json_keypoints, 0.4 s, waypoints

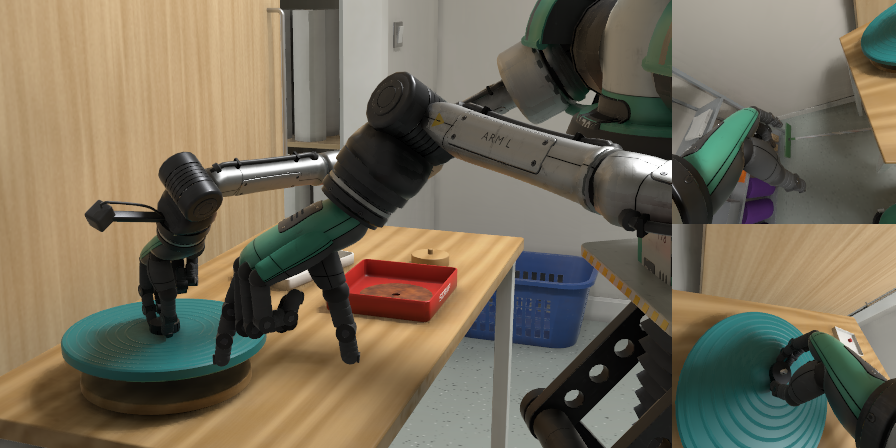R 583 -206 883, -1 -1 -100, 39 -92 1, 31, tips 17 24 124, 24 69 126, 6 71 126, -10 43 56, -22 41 51. L 424 199 1001, 1 0 -100, -100 0 -1, 64, tips 16 7 124, 16 -100 125, 6 -44 74, -10 -40 66, -21 -39 60. Base. Camera 416 922 1292, -5 -97 -25, -100 5 -1
{"right": {"points": [584.3, -204.6, 1002.8, 573.6, -182.6, 882.6, 593.2, -229.6, 883.0], "thumb": [16.8, 24.2, 124.2], "index": [24.4, 69.2, 125.7], "middle": [6.1, 71.1, 125.9], "ring": [-10.0, 42.9, 55.8], "little": [-21.9, 41.2, 50.9]}, "left": {"points": [422.6, 199.0, 1120.5, 381.6, 199.0, 1000.2, 465.8, 198.9, 1000.9], "thumb": [15.6, 7.0, 124.3], "index": [15.5, -100.4, 125.2], "middle": [6.4, -43.9, 73.9], "ring": [-9.5, -40.3, 66.0], "little": [-21.3, -39.1, 59.6]}, "base": [0.0, 0.0, 0.000]}

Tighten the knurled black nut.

{"right": {"points": [583.4, -204.7, 1002.2, 569.0, -175.0, 881.9, 595.3, -237.5, 882.4], "thumb": [15.1, 15.0, 124.2], "index": [23.6, 78.6, 125.2], "middle": [6.1, 79.6, 125.4], "ring": [-10.0, 41.4, 59.8], "little": [-21.4, 39.7, 54.4]}, "left": {"points": [422.1, 198.8, 1120.8, 381.1, 198.8, 1000.4, 465.3, 198.7, 1001.1], "thumb": [15.4, 7.2, 124.1], "middle": [6.4, -43.9, 74.0], "ring": [-9.5, -40.2, 66.1], "little": [-21.1, -39.1, 59.7]}, "base": [0.0, 0.1, 0.000]}
